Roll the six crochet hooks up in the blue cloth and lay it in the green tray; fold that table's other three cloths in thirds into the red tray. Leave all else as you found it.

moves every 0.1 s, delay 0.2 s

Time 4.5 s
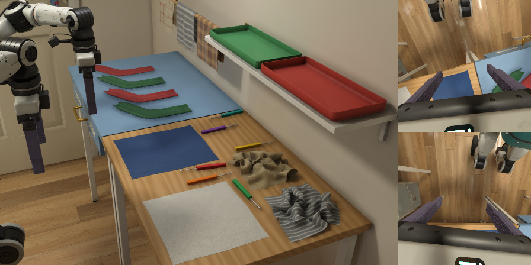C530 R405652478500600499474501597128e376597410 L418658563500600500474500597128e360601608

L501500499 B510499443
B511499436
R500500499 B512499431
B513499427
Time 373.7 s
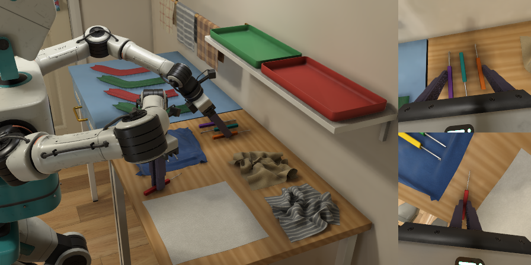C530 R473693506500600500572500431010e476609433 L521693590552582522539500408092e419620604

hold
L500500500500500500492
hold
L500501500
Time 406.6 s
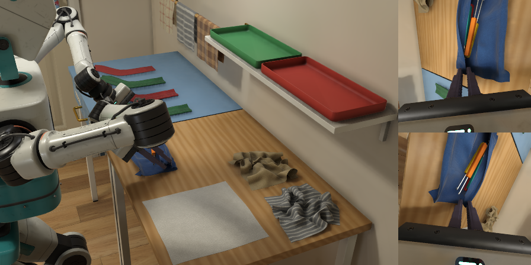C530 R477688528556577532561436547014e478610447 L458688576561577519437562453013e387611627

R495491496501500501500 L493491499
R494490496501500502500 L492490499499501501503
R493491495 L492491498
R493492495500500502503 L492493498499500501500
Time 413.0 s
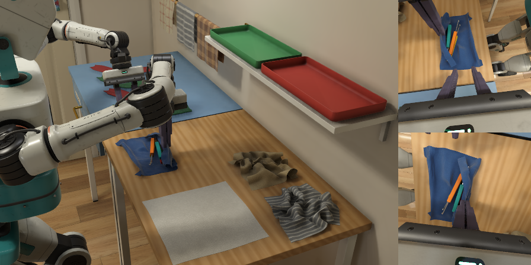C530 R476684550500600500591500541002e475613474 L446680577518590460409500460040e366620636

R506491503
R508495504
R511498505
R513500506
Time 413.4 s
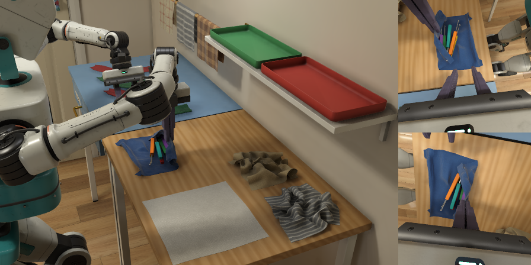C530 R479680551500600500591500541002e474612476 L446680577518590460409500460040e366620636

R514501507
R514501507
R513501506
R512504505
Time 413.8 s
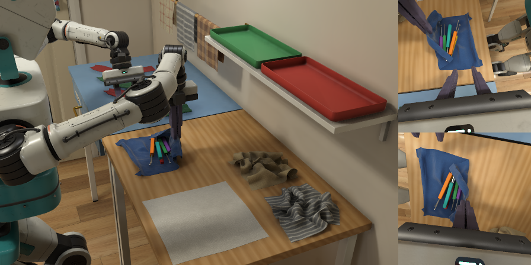C530 R485681554500600500591500541002e473613480 L446680577518590460409500460040e366620636

R510508505
R510511505
R509513505
R508513505
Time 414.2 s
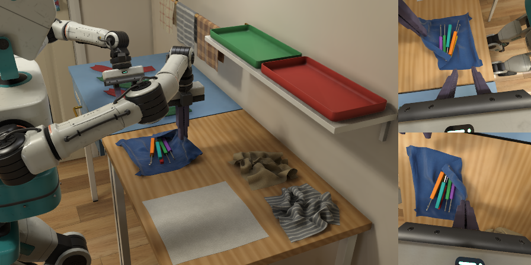C530 R490684556500600500591500541002e472616483 L446680577518590460409500460040e366620636

R508513504
R507512503
R505509503
R503505501
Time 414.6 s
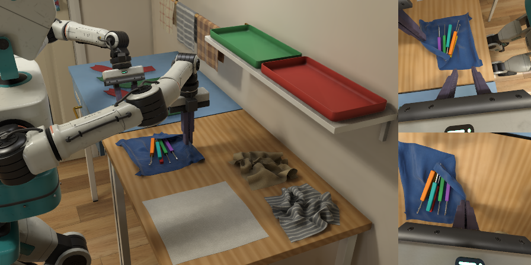C530 R493689558500600500591500541002e472620486 L446680577518590460409500460040e366620636

hold
hold
hold
hold
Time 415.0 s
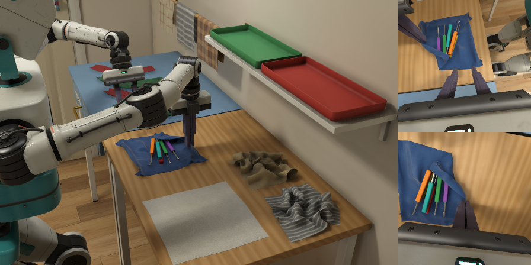C530 R494691558500600500591500541002e472621486 L446680577518590460409500460040e366620636

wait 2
R501501501
R503503502
R503504502
R503504502500500500514
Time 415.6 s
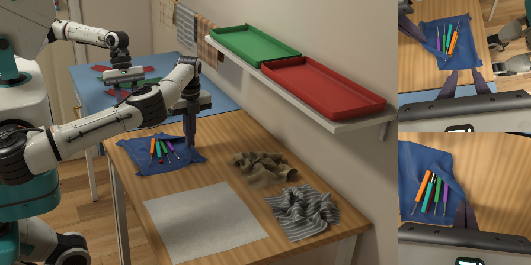C530 R495691559500600500591500541002e472621487 L446680577518590460409500460040e366620636

hold
hold
hold
R500499500500500500507
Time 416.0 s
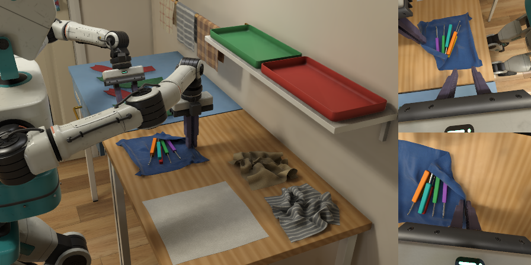C530 R495692559500600500591500541016e471622488 L446680577518590460409500460040e366620636

R499494500
R498488500500500500507
R497484499
R495484498500500500517
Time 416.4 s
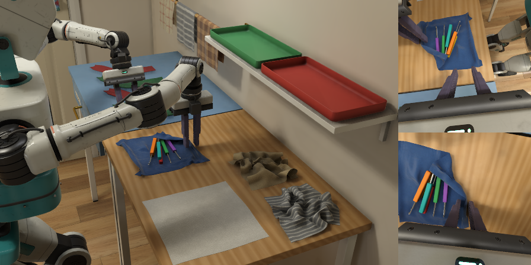C530 R495690559500600500591500541030e471621488 L446680577518590460409500460040e366620636

R490489497500502500500
R485493496500504500516
R481495495500505501500
R478496495500505501517e502491491
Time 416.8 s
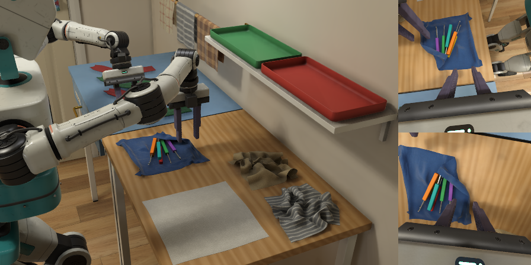C530 R491684558501600500593499538063e472617485 L446680577518590460409500460040e366620636

R478497495500505501500e501490492
R478498495499505501505
R480500496500504500500
R482503496500503500506
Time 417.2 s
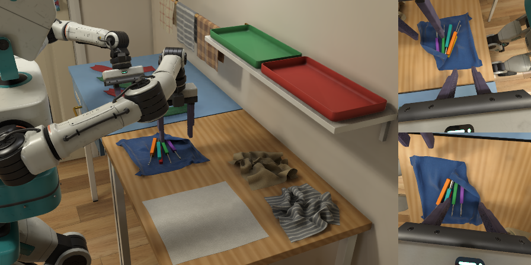C530 R481683555500600500595500531085e472613481 L446680577518590460409500460040e366620636

R484505496500503501500
R485506497500503501506
R487506497500503500500
R490505498499502500500
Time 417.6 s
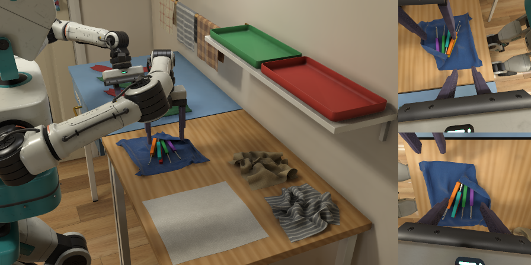C530 R474685554500600500597500526097e473612479 L446680577518590460409500460040e366620636

R494503499
hold
hold
hold
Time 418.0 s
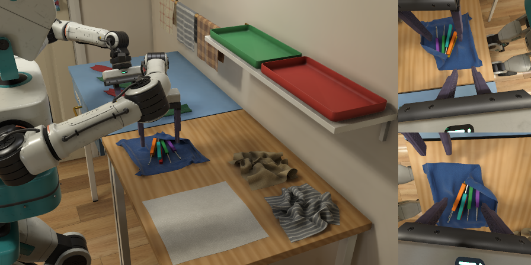C530 R471686553500600499597500524097e473612479 L446680577518590460409500460040e366620636

R501502500
R501504500501501500503
R502507501
R502508501500500500504
R501508501
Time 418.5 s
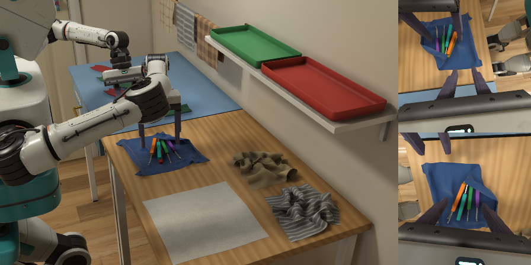C530 R471688553500600500597500523097e474613478 L446680577518590460409500460040e366620636

R501507501
R501506500
R501505500
R500504500
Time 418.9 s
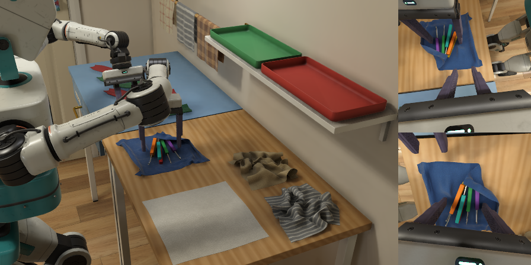C530 R472691554500600500597500524101e474615479 L446680577518590460409500460040e366620636

R500504500
hold
hold
R500500500501500500494
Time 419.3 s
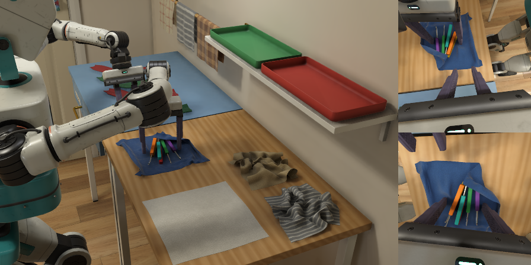C530 R472693554500600500597500524101e474616479 L446680577518590460409500460040e366620636

hold
hold
hold
R500500500500500500493
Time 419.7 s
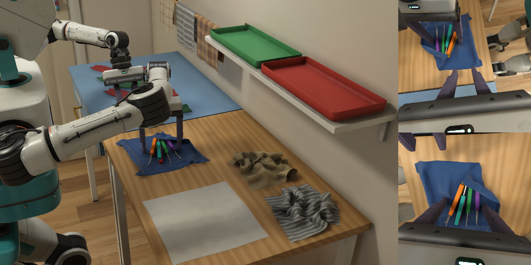C530 R472693554500600501597500524095e474616478 L446680577518590460409500460040e366620636

hold
R500500500500500500494
hold
R500500500499500500494
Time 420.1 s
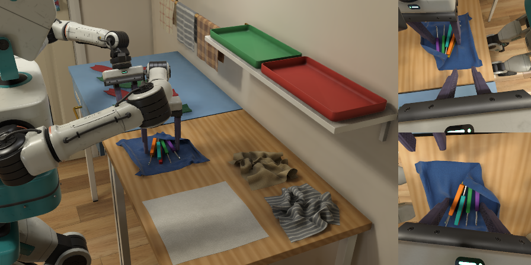C530 R472693554500600501597500524082e474616478 L446680577518590460409500460040e366620636

R501500500
R501500500500500500500
hold
hold
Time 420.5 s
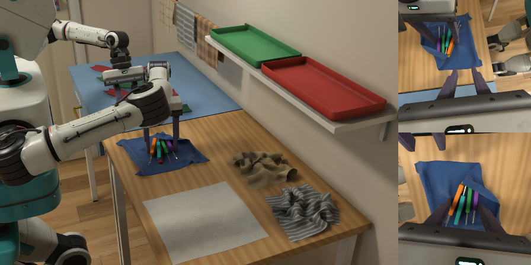C530 R472693554500600500597500523076e474616479 L446680577518590460409500460040e366620636

R500500501500500500493
hold
hold
R500500500500500500495
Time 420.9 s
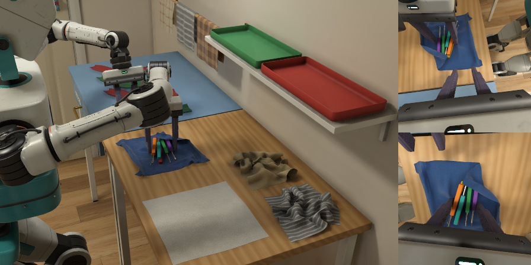C530 R472693554500600500597500523069e474616479 L446680577518590460409500460040e366620636

hold
R501500500500500500495
hold
hold
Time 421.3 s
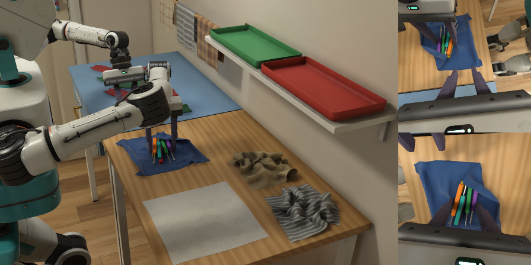C530 R472693554500600500597500523060e474616479 L446680577518590460409500460040e366620636

R500500500500500500495
hold
R501500500500500500495
hold
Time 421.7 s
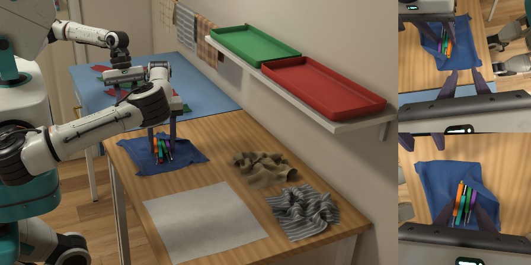C530 R472693554500600500597500523055e474616479 L446680577518590460409500460040e366620636

hold
R500500501
hold
hold
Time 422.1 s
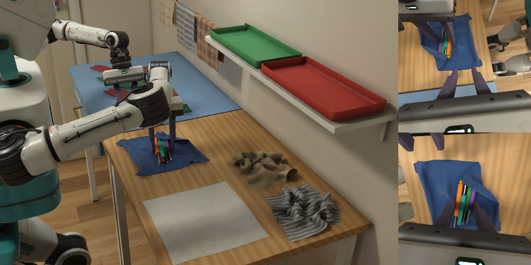C530 R473693554500600500597500523050e474616479 L446680577518590460409500460040e366620636

hold
R500500500500500500497
hold
R500500500500500500495
hold
R500500500500500500495
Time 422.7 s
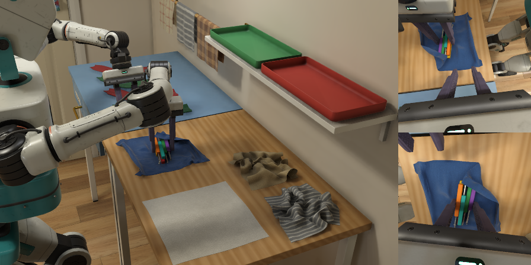C530 R473693554500600500597500523047e474616479 L446680577518590460409500460040e366620636

hold
hold
hold
R500500500500500500493
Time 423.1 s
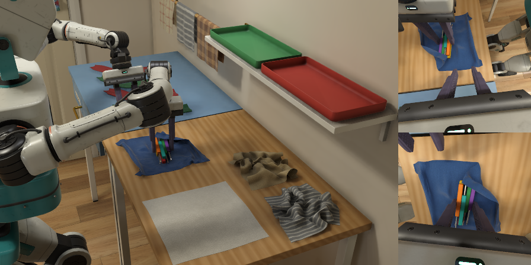C530 R473693554500600500597500523045e474616479 L446680577518590460409500460040e366620636

hold
hold
hold
R500500500500500500504
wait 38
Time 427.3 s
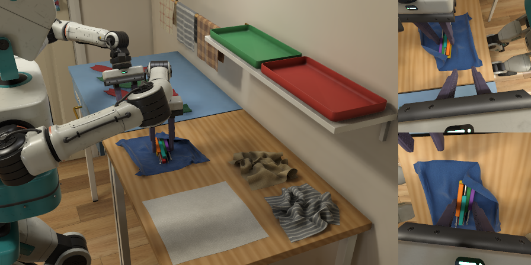C530 R472693554500600500597500523044e474616479 L446680577518590460409500460040e366620636

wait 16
R501500499
R501499499
R501499498
R500498498
R501498496
R501499494
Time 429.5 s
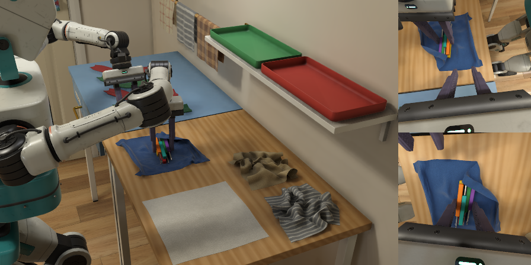C530 R473693553500600500597500523044e474616478 L446680577518590460409500460040e366620636

R502500493
R502500492
R502499491
R502499491
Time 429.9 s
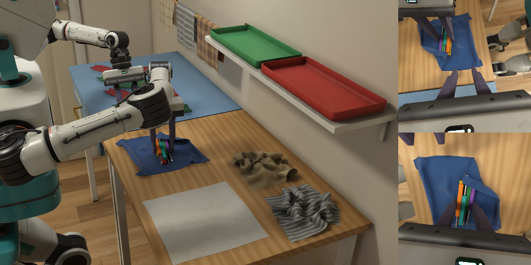C530 R474692551500600500597500523044e475615475 L446680577518590460409500460040e366620636

R502499491
R502500491
R502500491
R502500492
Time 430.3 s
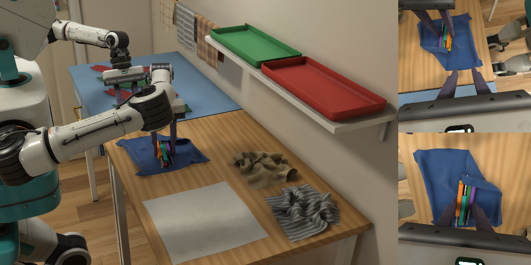C530 R474692547500600500597500523044e477615471 L446680577518590460409500460040e366620636

R502499494
R501499495
hold
hold
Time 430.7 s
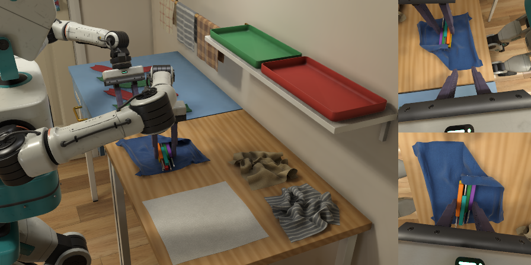C530 R475692544500600500597500523044e477615469 L446680577518590460409500460040e366620636

hold
R500500500
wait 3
R500500498500501500500
R499500496500502500500
R499499494500503500500
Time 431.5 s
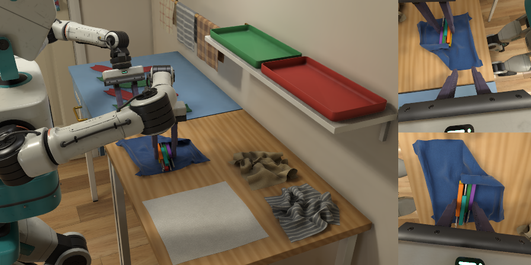C530 R475692543500600500597500523044e477615468 L446680577518590460409500460040e366620636

R499499492500503500500
R499499492500502500500
R499499491500502500500
R498499490500502500500
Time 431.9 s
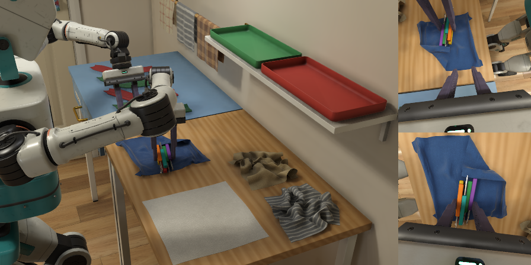C530 R475692540500600500598500519044e478614465 L446680577518590460409500460040e366620636

R498500491500503500500
R499500491500503500500
R499499491500502500500
R499499492500502500500
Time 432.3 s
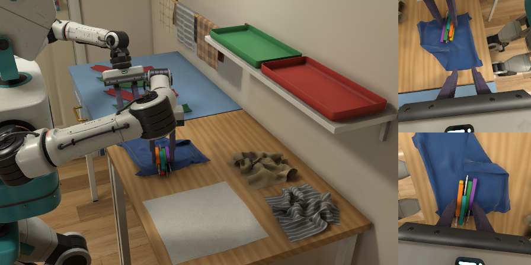C530 R474692536500600501599500515044e478613461 L446680577518590460409500460040e366620636

R498499493499503500500
R499499494499503500500
R499499495500502500500
hold
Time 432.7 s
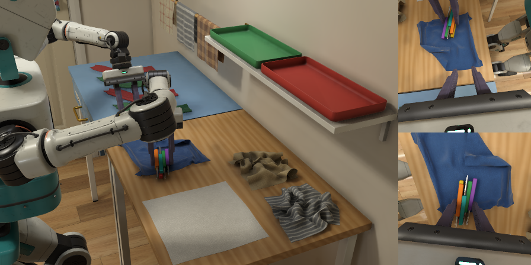C530 R474691532500600500599500511044e479613458 L446680577518590460409500460040e366620636

R500500499
hold
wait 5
R501499498500504500500
R501498496500508501500e499495497
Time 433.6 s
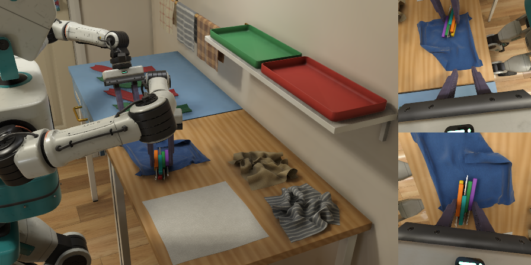C530 R474691531500600500599500510044e479613457 L446680577518590460409500460040e366620636

R501497495500509501500
R502496494500509500500
R502496492500509500500
R502496491499509500500
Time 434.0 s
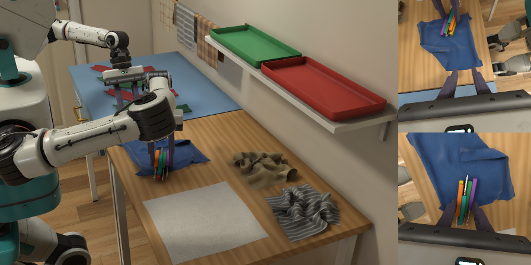C530 R474691530500600500600500499044e478611455 L446680577518590460409500460040e366620636

R503496492499509500500
R503497492500509500500
R503497492500509500500
R503497492500509500500
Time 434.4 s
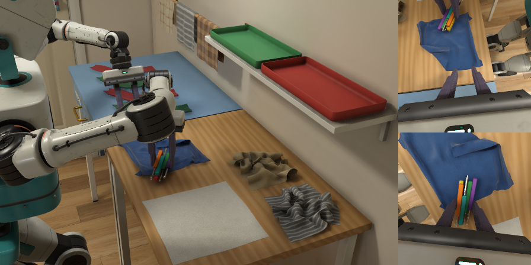C530 R475689526500600500599500485044e478610451 L446680577518590460409500460040e366620636

R503499493500511500500
R503500493500512500500
R504500494500512500500
R504500494500512500500
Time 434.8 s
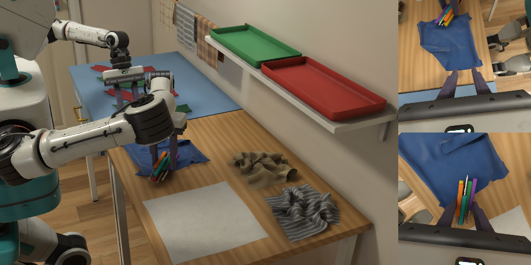C530 R477688523500600500595500469044e478609448 L446680577518590460409500460040e366620636

R504500493500512500500
R505499493500512500500
R505499494499512500500
R505500494499512500500
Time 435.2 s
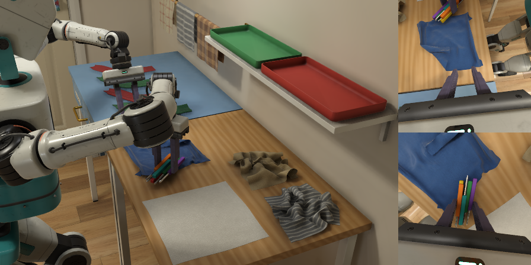C530 R479688520500600500588500452044e478609445 L446680577518590460409500460040e366620636

R505500494500512500500
R505500494500512500500
R504500495500512500500e498496496
R504499496500512500500
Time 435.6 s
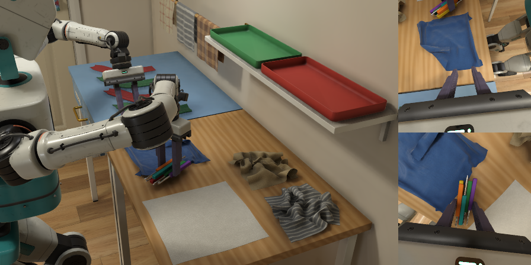C530 R481688517500600500577500436044e477609443 L446680577518590460409500460040e366620636

R504499496500512500500
R504500495500512500500
R503501496500510500500
R502501498500507500500
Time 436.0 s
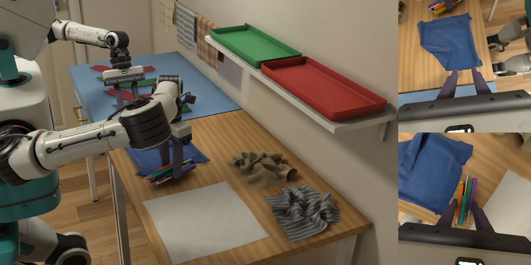C530 R483688515500600500564500423044e477608441 L446680577518590460409500460040e366620636

R502502499500506500500
R502503499500507500500
R502504498500507500500
R502503499500506500500
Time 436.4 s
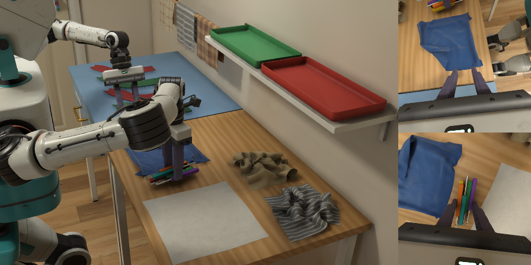C530 R484689514499600500554500416044e477608441 L446680577518590460409500460040e366620636

R502503499500506500500
R501503499500506500500
R500504499500504500500
R500504500
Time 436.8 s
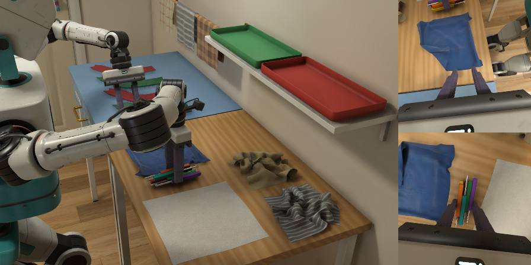C530 R485691514499600500546500411044e477608440 L446680577518590460409500460040e366620636

R500503500
R500503500
R500503500
R500502500
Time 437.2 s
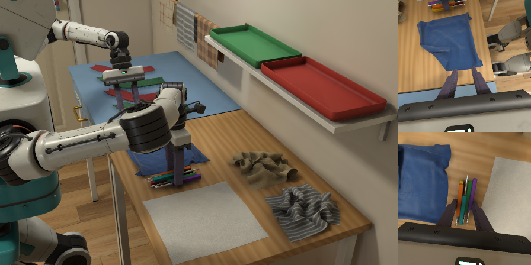C530 R485692514499600500543500410044e477609441 L446680577518590460409500460040e366620636

hold
R500501500
hold
hold
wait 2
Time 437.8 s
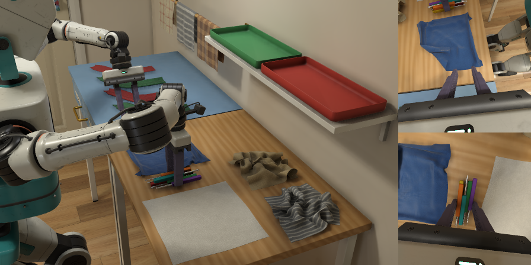C530 R485693514500600500544500410044e477609441 L446680577518590460409500460040e366620636

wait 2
R500502500
R499503501500500500510
hold
R500502501500500501506
hold
R500502500500500500500
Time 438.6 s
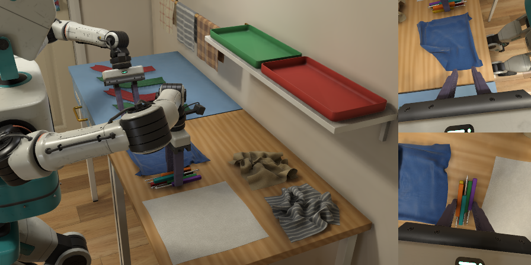C530 R485693514500600500543500410044e477609441 L446680577518590460409500460040e366620636

hold
hold
hold
R500500500500500500506
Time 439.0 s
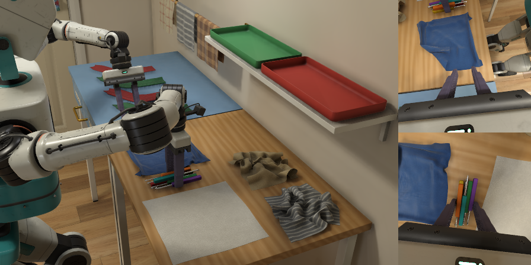C530 R485693514500600500543500410050e477609441 L446680577518590460409500460040e366620636

hold
hold
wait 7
R500495500
R499489500
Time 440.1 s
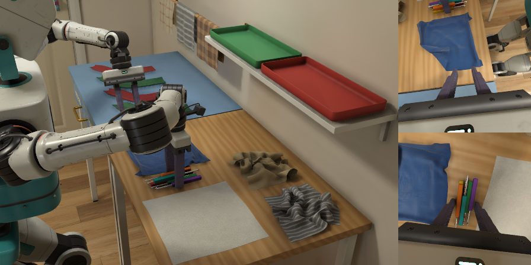C530 R485693514500600500543500410056e477609441 L446680577518590460409500460040e366620636

R499485501
R499484500
R499485500
R499487500500499500497
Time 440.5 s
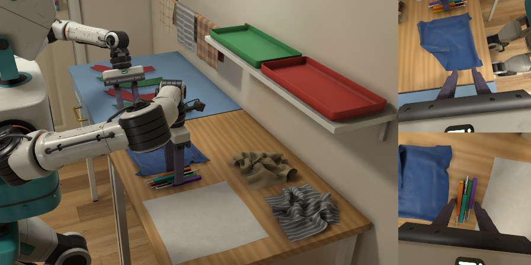C530 R484688514500600500543500410056e477607440 L446680577518590460409500460040e366620636

R497492501500494500500e498494501
R496496501500488500500
R495498501500485500500
R494499501500484500500
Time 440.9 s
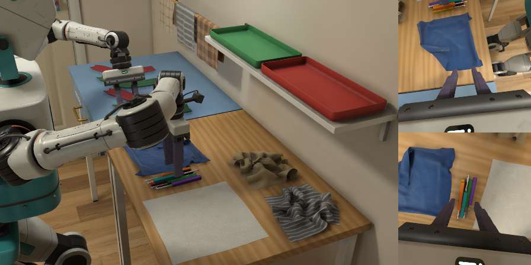C530 R483684514500600500549500413053e476605440 L446680577518590460409500460040e366620636

R493499502500484500500
R492498502500485500496
R492498502500485500500
R492499502500484500500
